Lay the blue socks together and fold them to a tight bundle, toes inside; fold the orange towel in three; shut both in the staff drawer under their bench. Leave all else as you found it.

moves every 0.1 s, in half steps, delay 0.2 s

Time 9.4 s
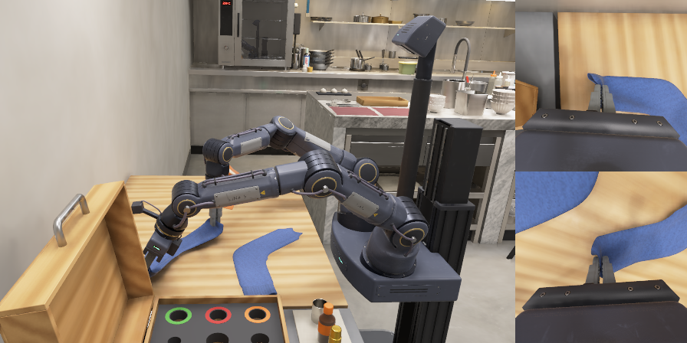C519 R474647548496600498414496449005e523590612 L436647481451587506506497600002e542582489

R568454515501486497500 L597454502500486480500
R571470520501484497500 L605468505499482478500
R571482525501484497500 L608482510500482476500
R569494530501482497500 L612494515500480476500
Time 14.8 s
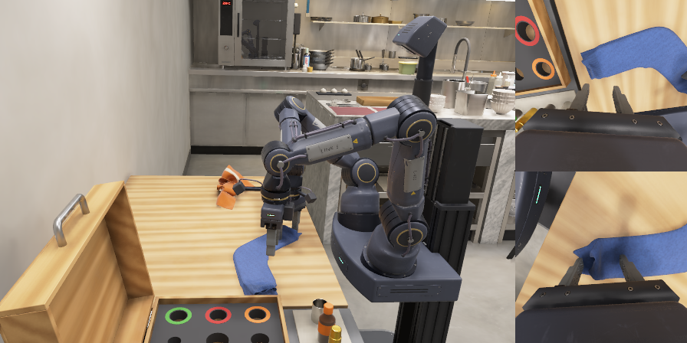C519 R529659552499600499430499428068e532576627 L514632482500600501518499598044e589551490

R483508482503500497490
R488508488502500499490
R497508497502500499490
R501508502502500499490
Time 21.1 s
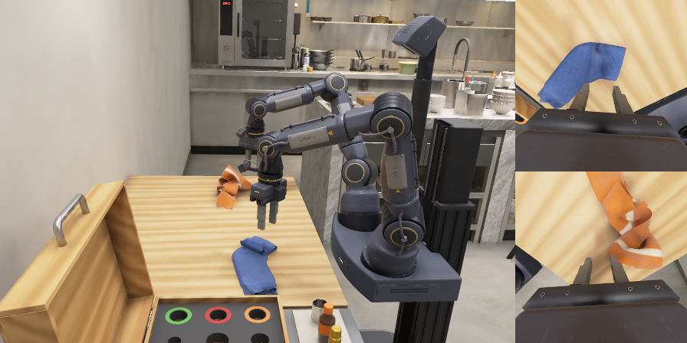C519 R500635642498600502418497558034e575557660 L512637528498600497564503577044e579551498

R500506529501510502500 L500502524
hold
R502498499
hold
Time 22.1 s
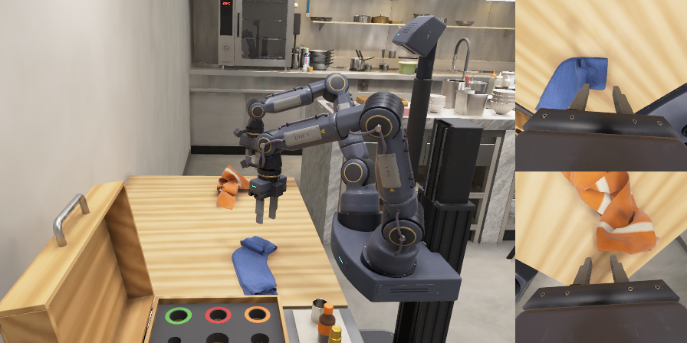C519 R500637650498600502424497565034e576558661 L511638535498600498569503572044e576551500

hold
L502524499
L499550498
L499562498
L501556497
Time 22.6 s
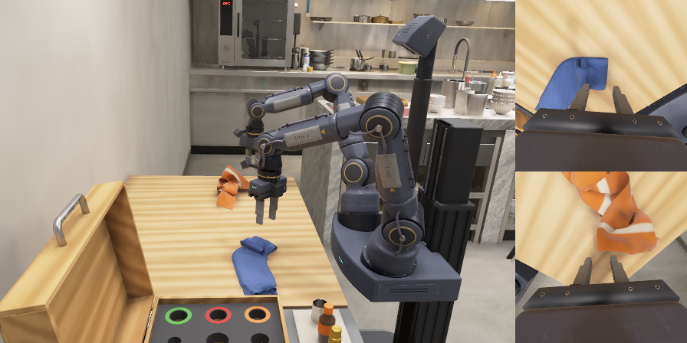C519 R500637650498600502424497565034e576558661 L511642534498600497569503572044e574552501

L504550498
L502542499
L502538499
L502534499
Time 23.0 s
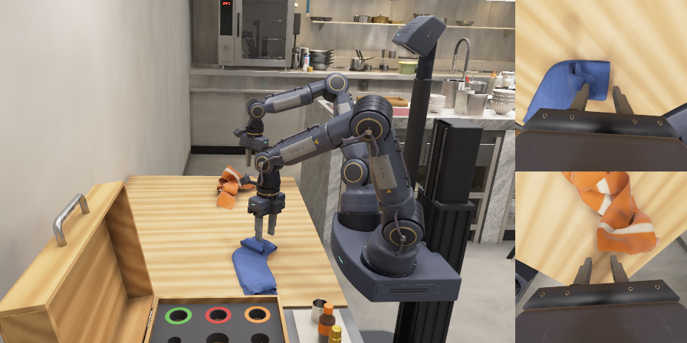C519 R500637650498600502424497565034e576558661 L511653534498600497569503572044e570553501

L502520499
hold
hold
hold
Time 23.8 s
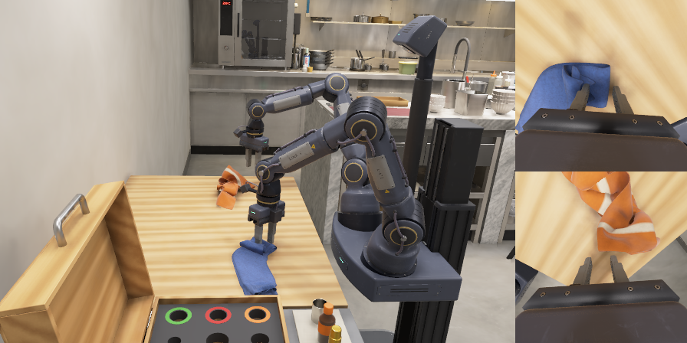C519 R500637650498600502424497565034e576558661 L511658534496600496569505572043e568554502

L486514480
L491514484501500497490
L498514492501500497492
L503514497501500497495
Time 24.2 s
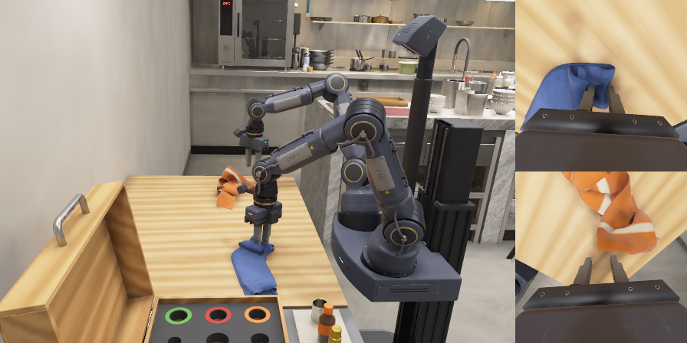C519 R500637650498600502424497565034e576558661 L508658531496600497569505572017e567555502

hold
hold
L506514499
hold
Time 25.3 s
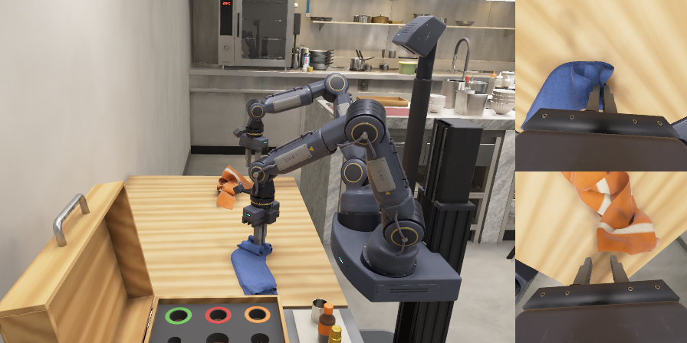C519 R500637650498600502424497565034e576558661 L507656529499600501566500575006e567555499

L491468451529442482500
L489490448528440479500
L489508448527440477500
L492522453522446477500
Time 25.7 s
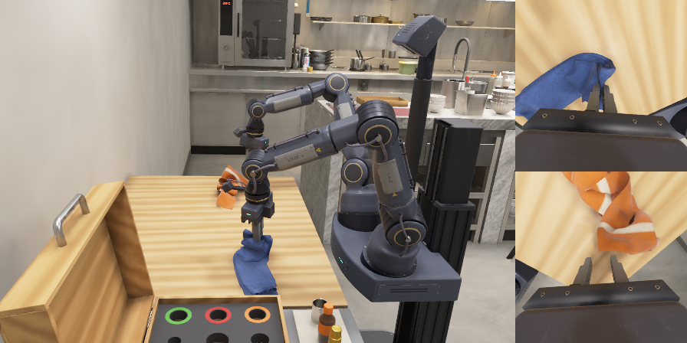C519 R500637650498600502424497565034e576558661 L505645519506597522529477593006e571556492

L492528458519452478500
L493526466516462482500
L495522474511470486500
L498512486506482493500
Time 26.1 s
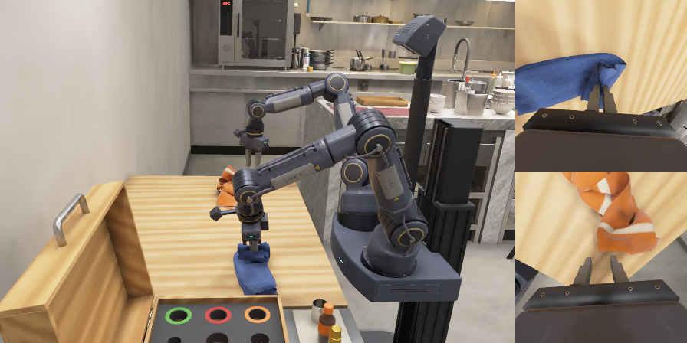C519 R500637649498600502424497565034e576558661 L503650511510591539492461592006e567560488

hold
hold
L503500501500500500500
L502500499500500500538
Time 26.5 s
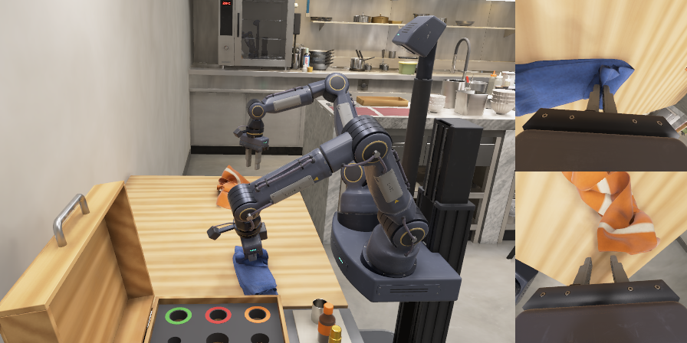C519 R500637649498600502424497565034e576557661 L502652507510588546476457587006e565562485

L502500499
hold
hold
hold
hold
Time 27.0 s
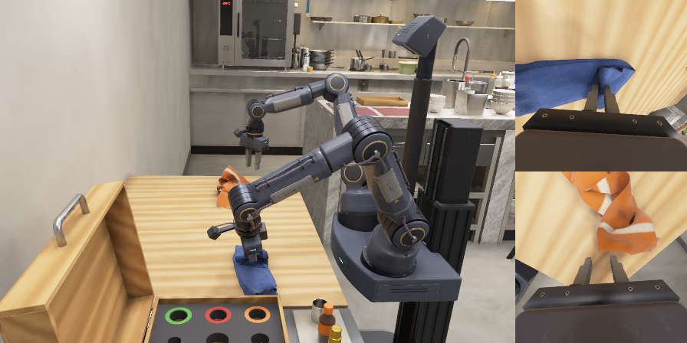C519 R500637649498600502424497565034e576558661 L502653507510588546476457587018e565562485

L502494499497500499500
L505474491488500497500
L508452479477500497500
L512444450465500501500
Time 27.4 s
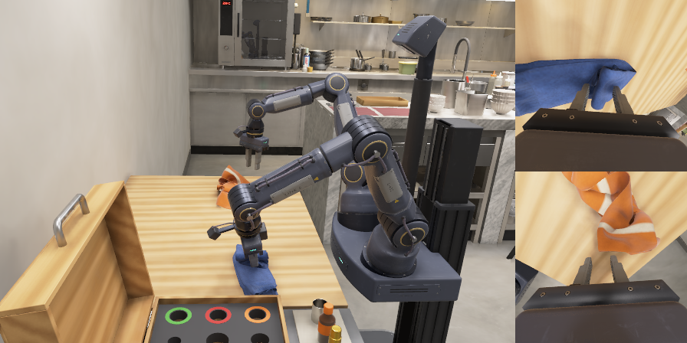C519 R500637649498600502424497565034e576558661 L502652507510589544476459588044e566561487

L519450421459500506500
L523470397461500511500
L525494392467502515500
L521504407475502513500
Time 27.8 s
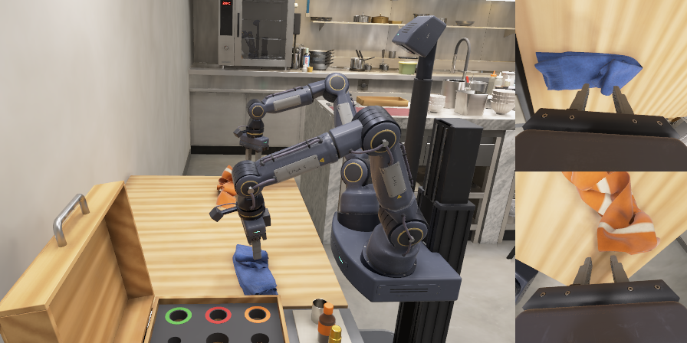C519 R500637650498600502424497565034e576557661 L505642497509597523476479595044e572556490

L516502438483502512500
L509500467
L504500489
L501500497
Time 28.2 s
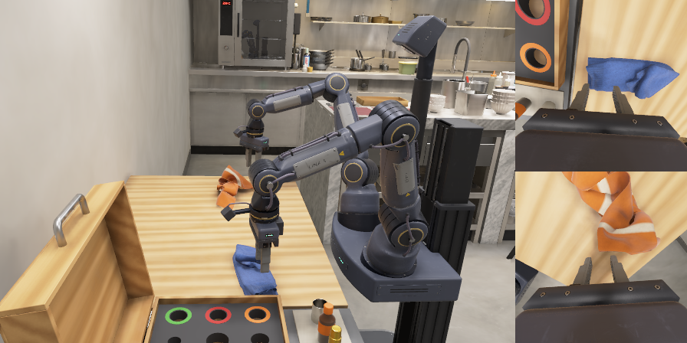C519 R500637649498600502424497565034e576558661 L509642478500600505478495597044e580553489

hold
L502502499
L504516498
L506534495
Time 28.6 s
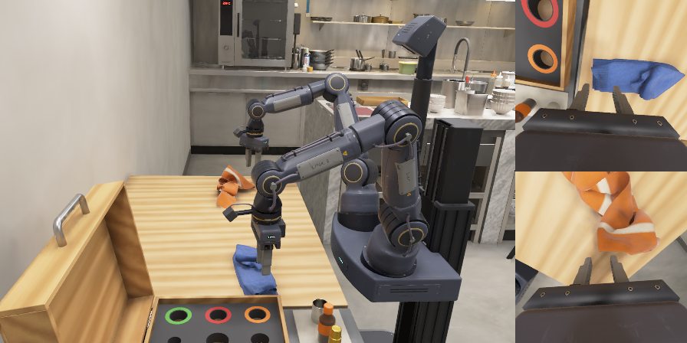C519 R500637649498600502424497565034e576558661 L509642476499600504478496598044e581553488

L508550494
L506558493
L505550496
L504540498
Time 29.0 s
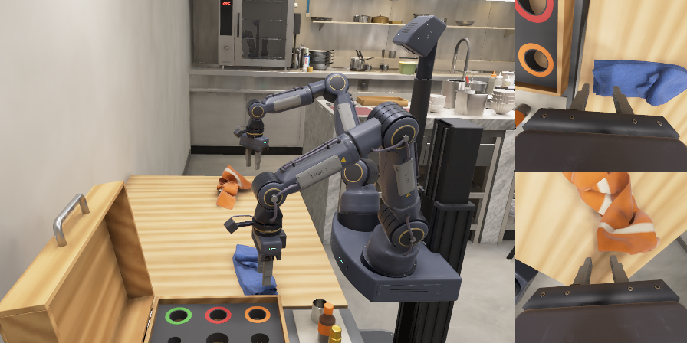C519 R500637649498600502424497565034e576558661 L510652475499600504478496598044e578555487

L503532501
L502526499
L502514499
L502508499
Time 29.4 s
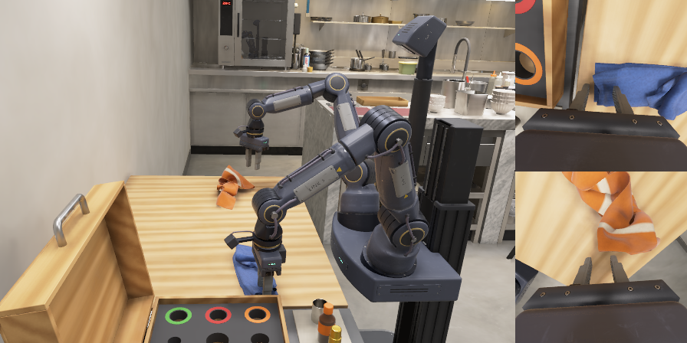C519 R500637649498600502424497565034e576558661 L510659475499600504478496598044e575556487

hold
hold
L503508501497500499460
L502508504497500499460
L499508512497500499460
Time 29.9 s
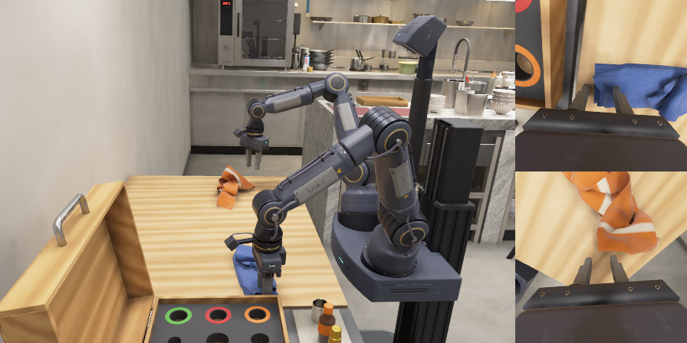C519 R500637650498600502424497565034e576558661 L510659475499600504479496598044e574557486

L499508516497498499466
L501508517
L500510515
L501510513
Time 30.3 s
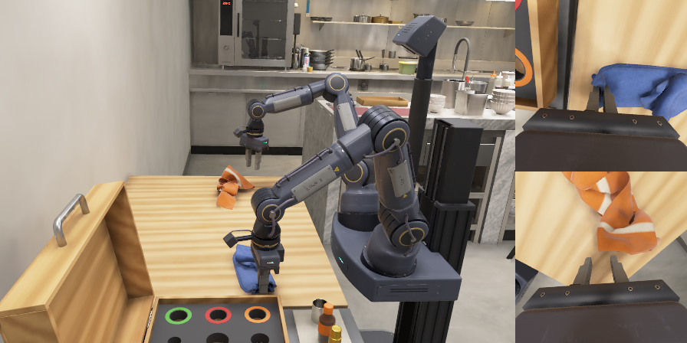C519 R500637650498600502424497565034e576558661 L509659478499600503478496597004e574556488

hold
hold
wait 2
L502490510497502497500
L499468518490502498500
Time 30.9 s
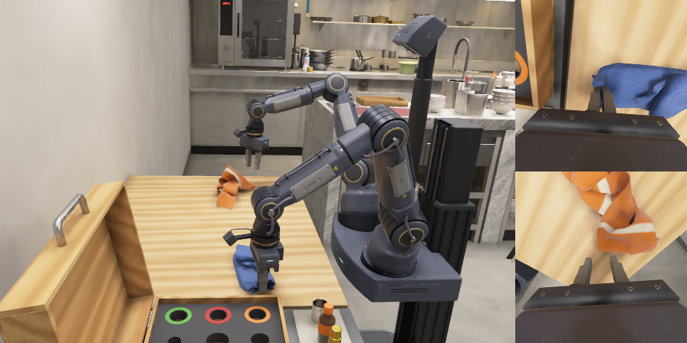C519 R500637649498600502424497565034e576558661 L509659479499600503478497597004e574556488

L496448526483500497500
L497442532478500495500
L492446545469500494500
L488456556464500492500
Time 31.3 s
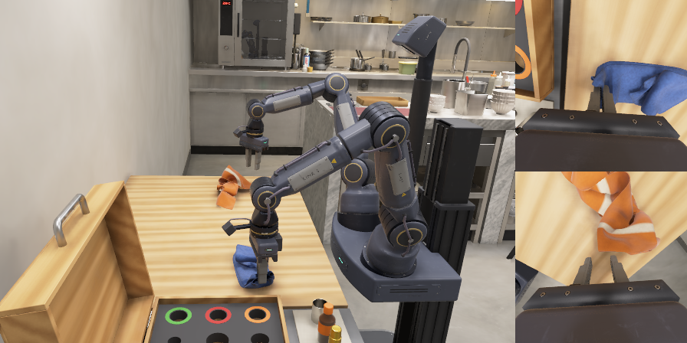C519 R500637649498600502424497565034e576558661 L508653482501600496478504598004e575554491

L486468566461500492500
L485482568460500490500
L486496566463500491500
L487506559466500493500
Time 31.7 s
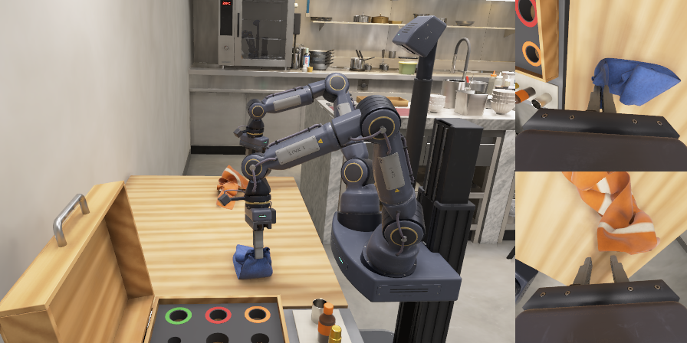C519 R500637650498600502424497565034e576558661 L506643494506596472479529594004e572553501

L490512551472500495500
L491516548473500495500
L490518546475500494500
L492520545475500494500
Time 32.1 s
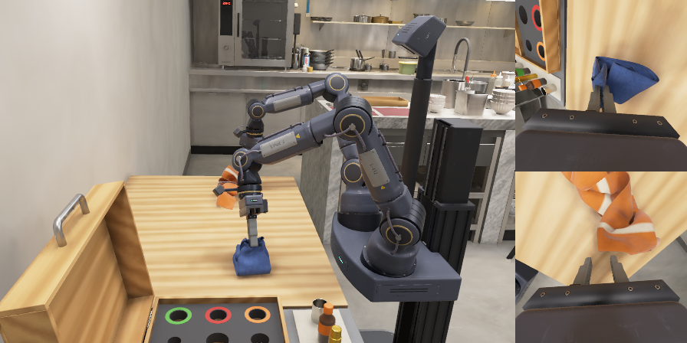C519 R500637650498600502424497565034e576558661 L503644507511585449481552583004e561556515

L493516538479500497500
L493512534483500497500
L496506520490500498500
hold
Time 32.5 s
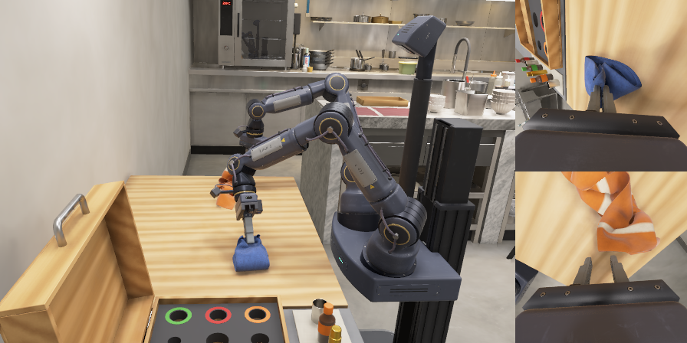C519 R500637650498600502424497565034e576557661 L500648517515574435484567572004e553563529

L503500497
hold
hold
hold
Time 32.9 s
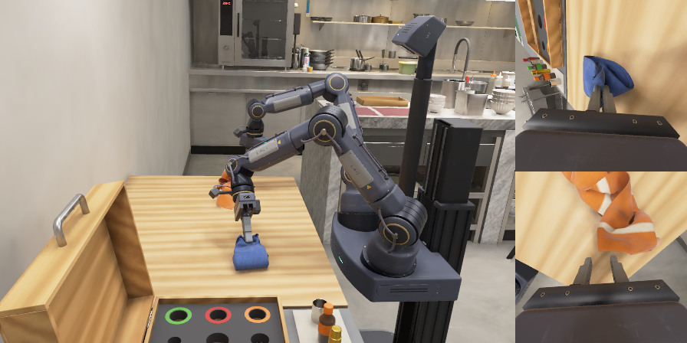C519 R500637650498600502424497565034e576557661 L499649519515571431485570569004e551565532

hold
hold
hold
L502500499498500501532
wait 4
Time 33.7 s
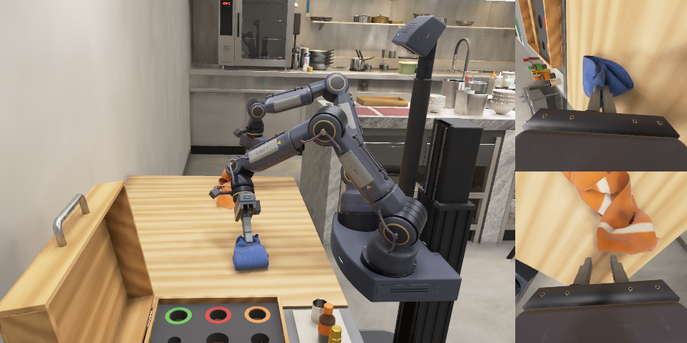C519 R500637650498600502424497565034e576558661 L499649520515571431484571569004e551565532

hold
hold
hold
hold
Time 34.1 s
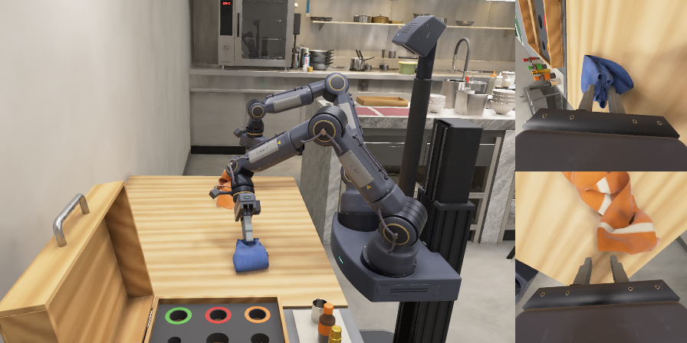C519 R500637650498600502424497565034e576558661 L499649519515571431484571569032e551565533

L503482497509500500500
L503462497520500504500
L500444509534504507500
L495432528545510506500
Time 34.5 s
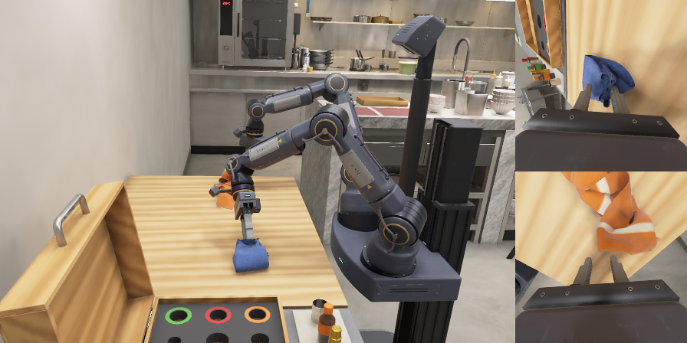C519 R500637650498600502424497565034e576558661 L499647519515574434484568572036e552564531

L486440561551518505500
L480458595554524502500
L475472617551528501500
L474482622545528502500
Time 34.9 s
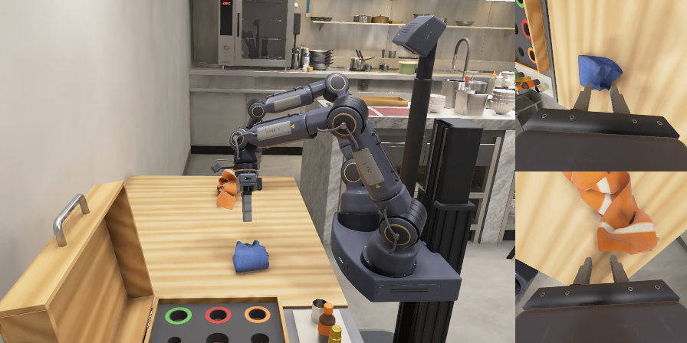C519 R500637650498600502424497565034e576558661 L497634532505594466492535593036e561556519

L474490626540526501500
L475500624533522500500
L476508616524516500500
L478516616518510501500
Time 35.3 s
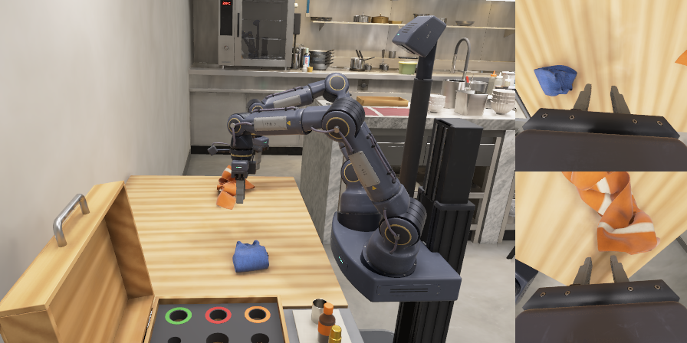C519 R500637650498600502424497565034e576558661 L491631555501600491509509599036e558558520

L479522608512506501500
L479526608507504501500
L479528604504502500500
L481528597
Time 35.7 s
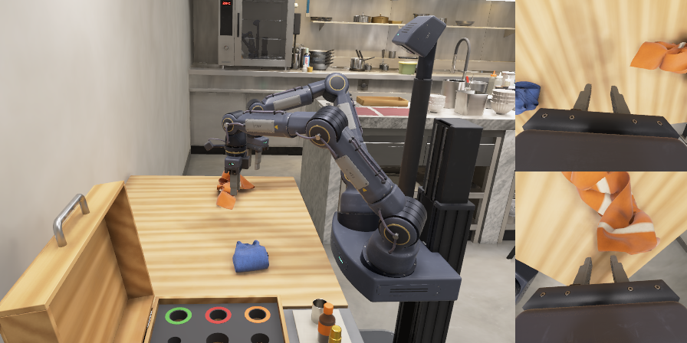C519 R500637650498600502424497565034e576557661 L486635580501600502516498599036e550566531

L485524577
L490520560
L493510534
L499504512
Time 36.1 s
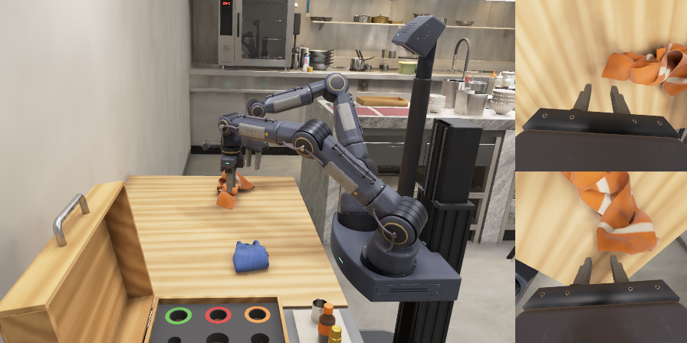C519 R500637650498600502424497565034e576557661 L481640599501600503517496599036e543579547

hold
hold
hold
hold
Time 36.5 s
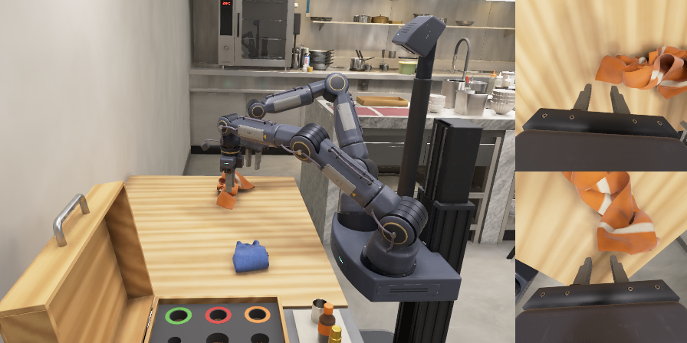C519 R500637650498600502424497565034e576557661 L481642602501600504517496599036e542583551

hold
L501496497
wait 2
R503524501500502500500 L501520497500496500500
R502552504 L498540496500492500500
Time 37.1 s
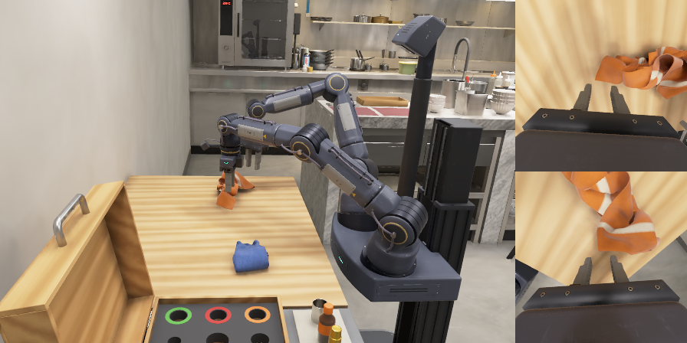C519 R500637650498600502424497565034e576557661 L481641602501600504517496599036e542583551

R502568504500502500500 L498554496500490500500
R503564503501502502500 L499552498
R504556500 L501546497500496500500
R502544499 L501536497
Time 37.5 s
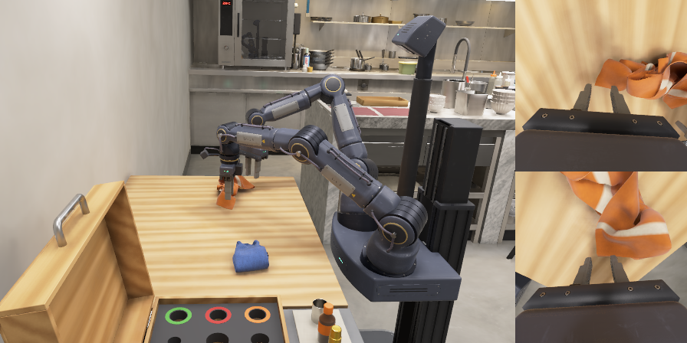C519 R500648650498600502425497566034e573560663 L480650602501600504511496599036e541584551

R501538497 L501532497
R502534499 L504528498
R502520499 L504516498
hold
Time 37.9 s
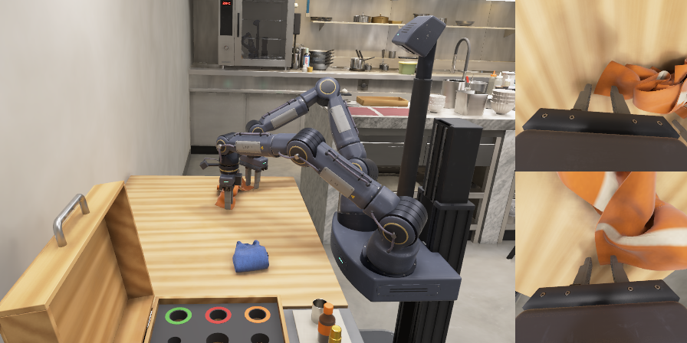C519 R500659651497600503425496567034e569563665 L480659602501600504510496599036e539586551

hold
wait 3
R502506499499500498466 L503504501498500501464
R501506502 L503504503
R496506506 L504504509
